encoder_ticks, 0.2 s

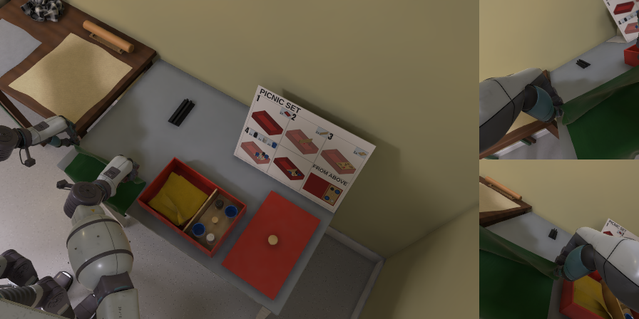R joints 37 65 -64 130 0 -59 82, 528 -223 107, 25 8 -97, 97 0 25, 0, tips 21 49 154, 30 62 155, 7 59 154. L joints 84 37 -117 127 4 -80 114, 525 22 107, 24 -10 -97, -97 0 -24, 0, tips 16 -52 152, 29 -61 154, 6 -64 156. Torso joints 554. Base. Camera 282 -810 1287, 38 23 -90, 54 -84 1
2465,2784,1325,3522,2046,1379,2978,0,21,49,154,30,62,155,7,59,154,3004,2469,717,3491,2092,1135,3349,0,16,-52,152,29,-61,154,6,-64,156,554,0,0,2048

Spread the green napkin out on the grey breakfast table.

2357,2789,1324,3529,1800,1400,3102,0,25,80,140,28,40,145,7,50,149,2943,2448,667,3500,1917,1039,3392,0,25,-80,141,29,-41,145,7,-51,149,554,0,0,2048
